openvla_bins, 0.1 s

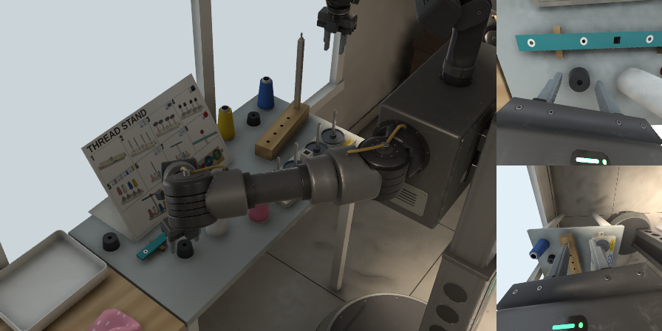R 267 -366 1954, 0 73 68, 87 33 -36, 38. L -170 202 1653, -10 63 77, 81 -40 43, 62. Camera 1309, 0 -74 -68

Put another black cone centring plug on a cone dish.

128 128 128 128 128 128 89 128 130 130 128 128 128 144
